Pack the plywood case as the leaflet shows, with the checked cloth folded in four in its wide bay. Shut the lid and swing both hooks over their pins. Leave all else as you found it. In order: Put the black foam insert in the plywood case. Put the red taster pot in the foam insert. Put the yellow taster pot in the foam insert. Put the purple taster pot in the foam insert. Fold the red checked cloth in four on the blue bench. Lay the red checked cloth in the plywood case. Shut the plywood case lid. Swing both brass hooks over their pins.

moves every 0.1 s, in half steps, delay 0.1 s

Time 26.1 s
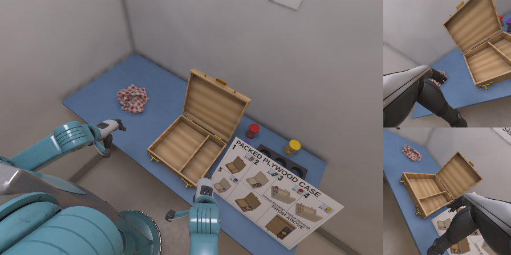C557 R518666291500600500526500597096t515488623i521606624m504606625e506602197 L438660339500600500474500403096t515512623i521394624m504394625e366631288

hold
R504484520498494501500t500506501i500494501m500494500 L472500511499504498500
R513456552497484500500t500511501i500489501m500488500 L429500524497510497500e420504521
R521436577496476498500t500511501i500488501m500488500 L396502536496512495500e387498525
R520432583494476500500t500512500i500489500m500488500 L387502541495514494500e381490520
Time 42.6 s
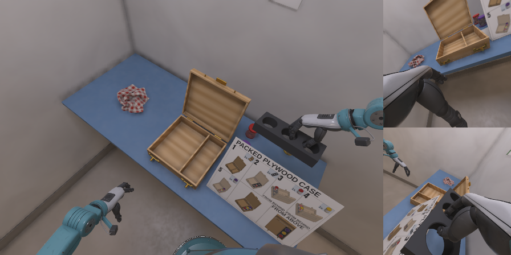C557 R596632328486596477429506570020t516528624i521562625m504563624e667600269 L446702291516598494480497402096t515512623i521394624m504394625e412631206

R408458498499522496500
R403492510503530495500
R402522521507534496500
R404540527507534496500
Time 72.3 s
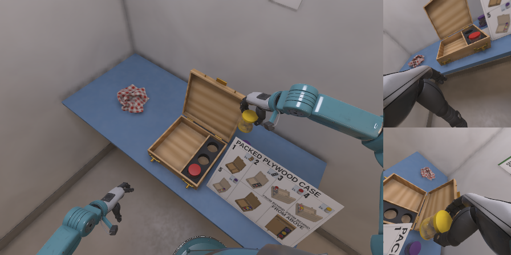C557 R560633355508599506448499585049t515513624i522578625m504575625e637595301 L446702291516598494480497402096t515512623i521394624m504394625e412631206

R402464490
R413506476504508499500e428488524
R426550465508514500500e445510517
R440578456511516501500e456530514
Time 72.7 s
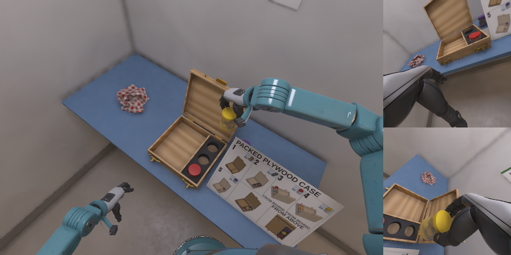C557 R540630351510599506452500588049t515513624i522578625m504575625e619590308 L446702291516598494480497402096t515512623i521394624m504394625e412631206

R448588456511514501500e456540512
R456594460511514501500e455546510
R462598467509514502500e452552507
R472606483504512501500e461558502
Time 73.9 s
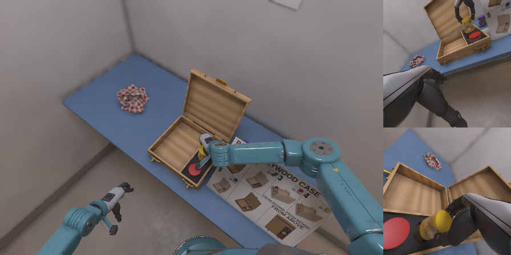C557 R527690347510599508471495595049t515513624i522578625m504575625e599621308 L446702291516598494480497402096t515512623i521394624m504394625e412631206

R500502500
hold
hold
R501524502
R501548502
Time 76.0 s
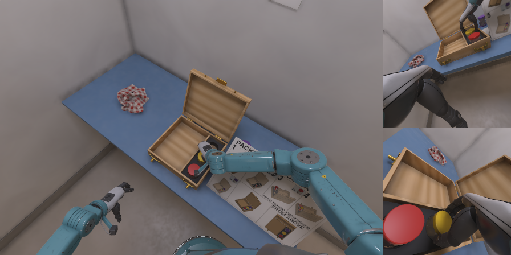C557 R527707347510599509471495595053t515510624i521580625m504577626e596630304 L446702291516598494480497402096t515512623i521394624m504394625e412631206

Rt500493500i500508500m500511500
hold
Rt500496500m500508500
Rt501500500
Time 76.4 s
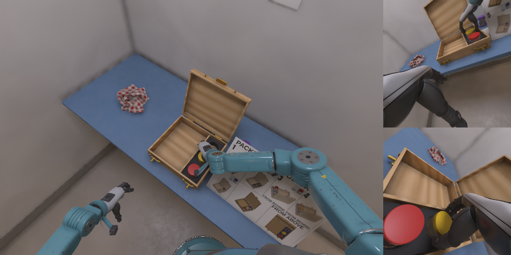C557 R527706347510599509471494595067t515504624i521587625m504586626e596630304 L446702291516598494480497402096t515512623i521394624m504394625e412631206

Rt500501500
hold
hold
R500466500t500495500i500506500m500506500
R501430498t500492500i500509500m500508500
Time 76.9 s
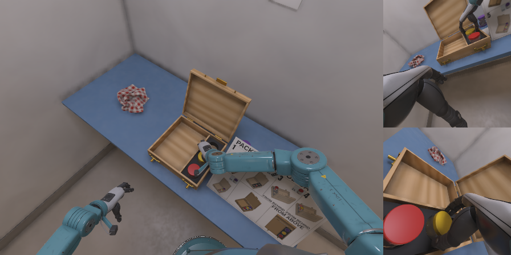C557 R528706347510599509471495595070t515504624i521588625m504589626e596630304 L446702291516598494480497402096t515512623i521394624m504394625e412631206

R506408492504496501500
R510404485507490502500t500497500e542446517
R516398477511484503500e552442515
R522394473513482503500e558442509
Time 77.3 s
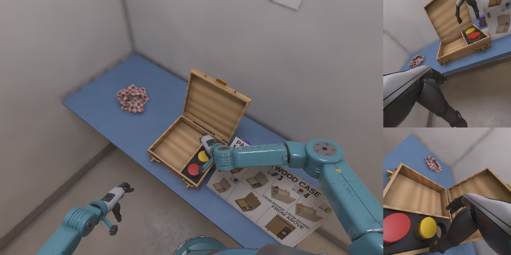C557 R529687345508599513466490594085t515497624i521597625m504597626e602621307 L446702291517598494480497402096t515512623i521394624m504394625e412631206

R526392472516482504500e561446502
R529392477516480504500e563442497
R540398493511476501500e574438490
R551402511506472498500e581438480
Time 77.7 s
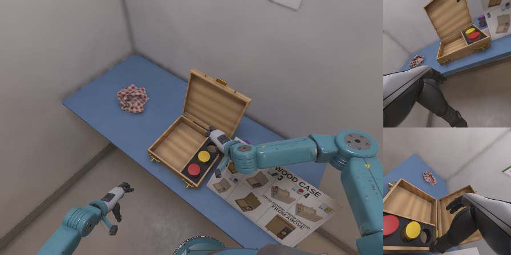C557 R534664340502597525454479586085t515497624i521597625m504597626e615609308 L446702291517598494480497402096t515512623i521394624m504394625e412631206

R561410527503472497500e587438470
R568414537503472495500e583442462
R569420541502470493500e574448459
R570424543503470495500e567452457
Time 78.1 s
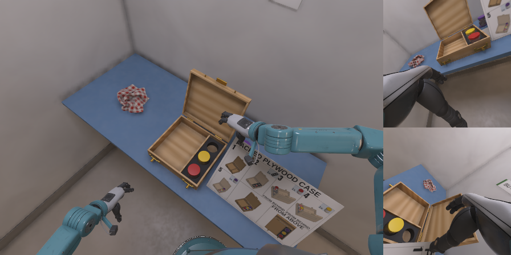C557 R548645346500596528436478574085t515497624i521597625m504597626e633597303 L446702291517598494480497402096t515512623i521394624m504394625e412631206

R573446540505468495500
R576476533505464495500
R570516522505462496500
R562550514508462498500
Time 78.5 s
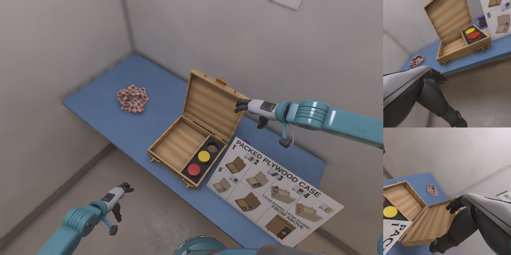C557 R563636354496595531419479555085t515497624i521597625m504597626e647590293 L446702291517598494480497402096t515512623i521394624m504394625e412631206

R558574507510462497500
R557586503510460497500
R553590504510460497500
R548592508508462498500
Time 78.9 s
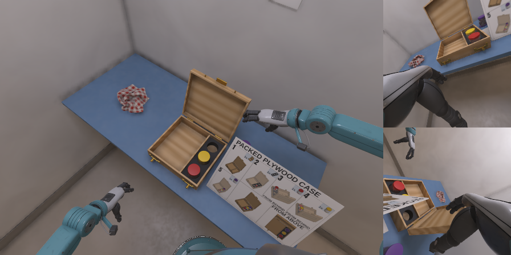C557 R574652356488593534407477529085t515497624i521597625m504597626e654597287 L446702291516598494480497402096t515512623i521394624m504394625e412631206

R534596511504474499500
R521604515498484501500
R508608521494492502500e467558522
R500612523492498502500e456560527
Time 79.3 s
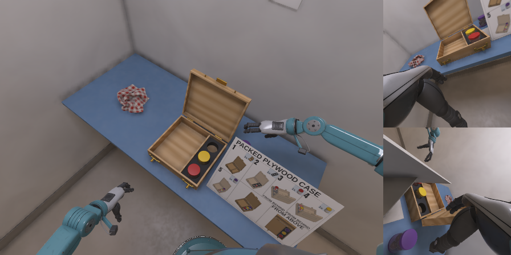C557 R581673358482593532404477513085t515497624i521597625m504597626e653610287 L446702291516598494480497402096t515512623i521394624m504394625e412631206

R494612524494500500500
R494604522494500500500
R497564513496500501500
R499524504
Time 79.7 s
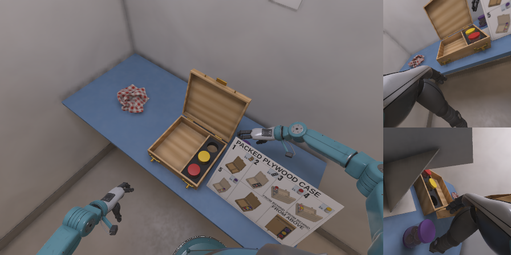C557 R580695363481594527404476514085t515497624i521597625m504597626e643624292 L446702291516598494480497402096t515512623i521394624m504394625e412631206

hold
hold
R502522501499500496500
R502546501498500494500
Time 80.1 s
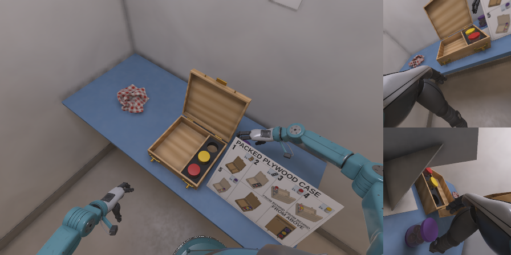C557 R580696363481594527404476514085t515497624i521597625m504597626e641626292 L446702291516598494480497402096t515512623i521394624m504394625e412631206

R500558500500502492500
R500552500500502492500
R500532500
hold
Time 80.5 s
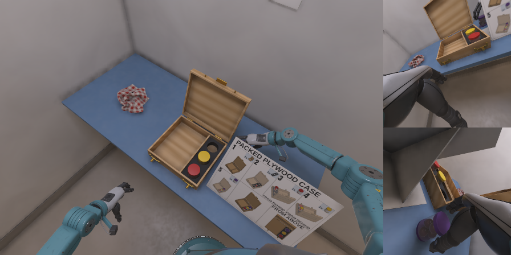C557 R580707363486596526403482515085t515497624i521597625m504597626e636631293 L446702291516598494480497402096t515512623i521394624m504394625e412631206

R500502500
hold
Rt500502500i500497500m500498500
Rt500505500i500495500m500496500
Ri500495500m500496500
Rt500504500i500495500m500495500
Rt500504500i500495500m500495500
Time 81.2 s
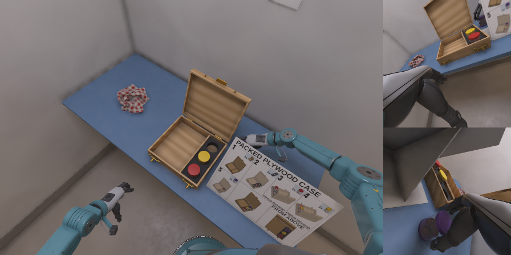C557 R580708363486595526403482515077t515501625i521592625m504593626e635632293 L446702291516598494480497402096t515512623i521394624m504394625e412631206

Rt500504500i500495500m500495500
Rt500504500i500495500m500495500
Rt500504500i500495500m500495500
Rt500504500i500495500m500495500
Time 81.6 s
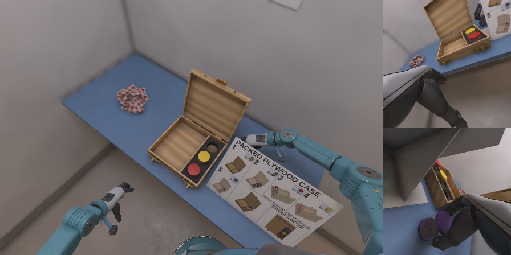C557 R580708363486595526403482515067t515505625i521586625m504587626e635632293 L446702291516598494480497402096t515512623i521394624m504394625e412631206

Rt500504500i500495500m500495500
Rt500504500i500495500m500495500
Rt500504500i500495500m500495500
Rt500504500i500495500m500495500
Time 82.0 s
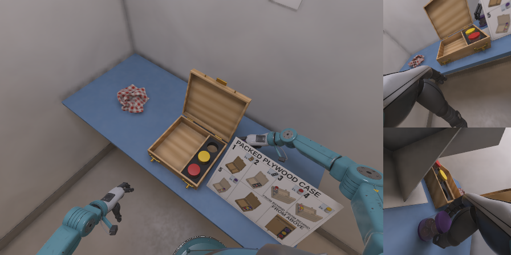C557 R580708363486595526403482515056t515510625i521580625m504581626e635632293 L446702291516598494480497402096t515512623i521394624m504394625e412631206

Rt500499500i500501500m500494500
Ri500501500m500498500
Rt501508499i500495499m500498499
Rt501517499i499490499m500497499
Rt501522497i499487498m500494498
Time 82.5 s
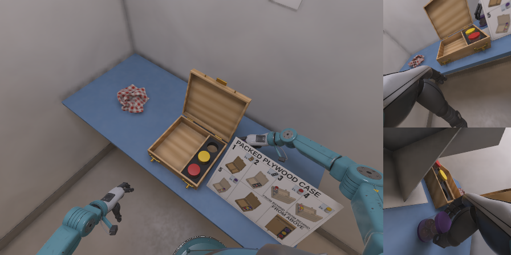C557 R580708363486596526403482515051t515511624i521578625m504577626e635632293 L446702291516598494480497402096t515512623i521394624m504394625e412631206

hold
Rt501521497i500486498m500492498
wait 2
R500472500e516474504
R501440496
R504414484501500498500
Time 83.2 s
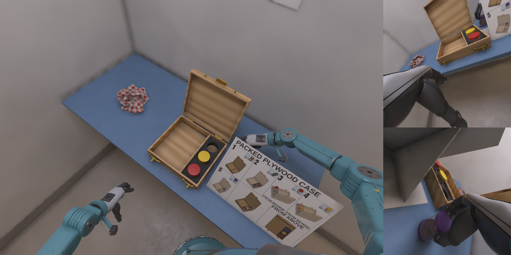C557 R580706363486596526403482515050t515512624i522577625m504576625e636630293 L446702291516598494480497402096t515512623i521394624m504394625e412631206

R504404470502500493500
R502396462502502493500
R498394463502504493500e545410483
R486394473503514495500
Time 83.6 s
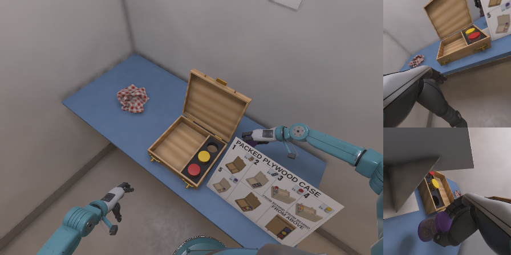C557 R581687358490595528402485515050t515512624i522577625m504576625e648615291 L446702291516598494480497402096t515512623i521394624m504394625e412631206

R473396485501526498500
R463402494500532500500
R457406502501532502500e491450507
R454406506502534501500e488470510
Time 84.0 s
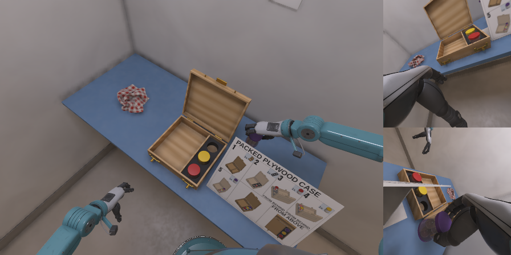C557 R577665354497595531405487530050t515512624i522577625m504576625e652597289 L446702291516598494480497402096t515512623i521394624m504394625e412631206

R455400508504538501500e482472517
R453398509504540501500e469466523
R448398508502540501500e460460528
R448420508502538501500e449462533
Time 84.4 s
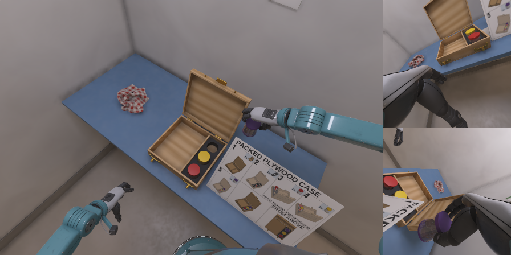C557 R567644356505594533416486553050t515512624i522577625m504576625e648590292 L446702291516598494480497402096t515512623i521394624m504394625e412631206

R449454510502538501500e438474538
R452496513503540503500e436488538
R454536513499540504500
R454564515500540506500
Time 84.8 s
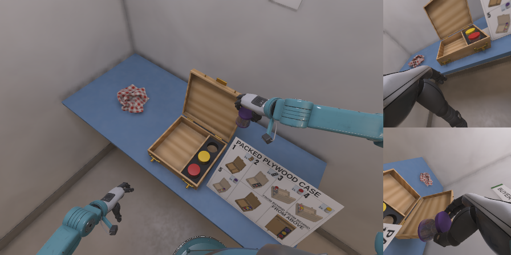C557 R557634358513594532435484574050t515512624i522577625m504576625e635584300 L446702291516598494480497402096t515512623i521394624m504394625e412631206

R452580515500538506500
R452586515500538506500
R454588515499540504500
R454588515499540504500e406554522
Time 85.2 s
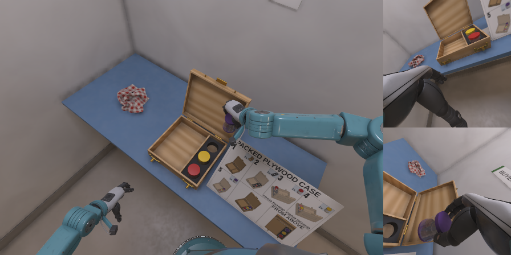C557 R547649361518595527459482590050t515512624i522577625m504576625e619592308 L446702291516598494480497402096t515512623i521394624m504394625e412631206

R454588515499538504500e402554513
R461590515502538506500e408560505
R470592510501538504500e415566494
R491600505501538502500e430570488
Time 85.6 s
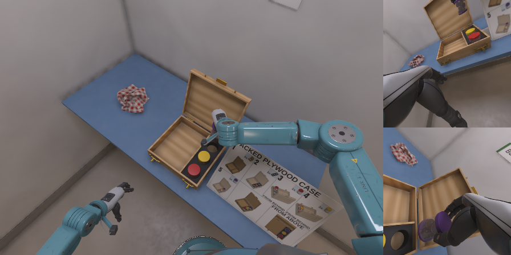C557 R538668364521596521488482598050t515512624i522577625m504576625e599604311 L446702291516598494480497402096t515512623i521394624m504394625e412631206

R515602500500538500500e448566483
R524586496499528498500e467554484
R513550496
R506522498
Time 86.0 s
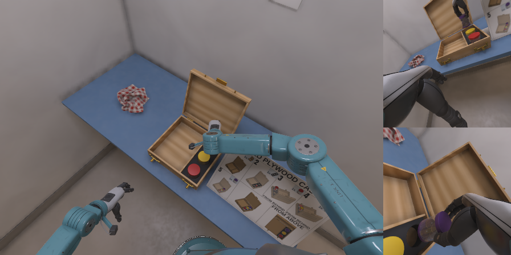C557 R539688364526596514513482598050t515512624i522577625m504576625e587618308 L446702291516598494480497402096t515512623i521394624m504394625e412631206

hold
hold
hold
R499524502
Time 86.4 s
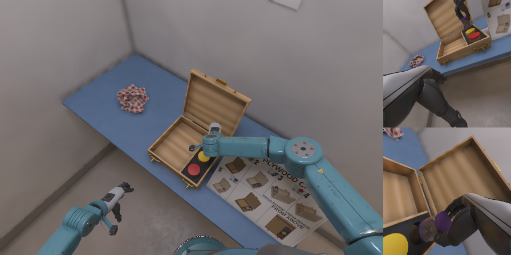C557 R540691364526596514513482597050t515512624i522577625m504576625e587619307 L446702291516598494480497402096t515512623i521394624m504394625e412631206

R497548503501502502500
R498554501
R500546500502500499500
R499544498
